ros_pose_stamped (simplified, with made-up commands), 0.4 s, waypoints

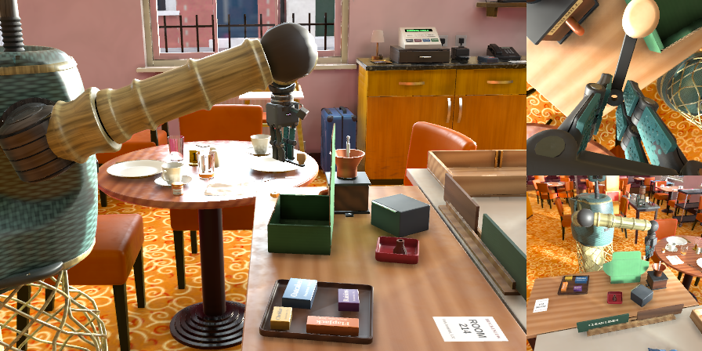R 728 52 965, 1 0 -100, -99 -17 -2, 18. Base. Camera 18 -1481 1408, 37 88 -29, 92 -39 -2
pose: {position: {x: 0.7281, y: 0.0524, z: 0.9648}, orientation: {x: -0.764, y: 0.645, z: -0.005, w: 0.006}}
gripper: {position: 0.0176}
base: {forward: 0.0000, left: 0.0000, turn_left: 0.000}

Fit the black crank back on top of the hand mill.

pose: {position: {x: 0.7572, y: 0.0458, z: 1.0472}, orientation: {x: -0.683, y: 0.731, z: -0.004, w: 0.007}}
gripper: {position: 0.0096}
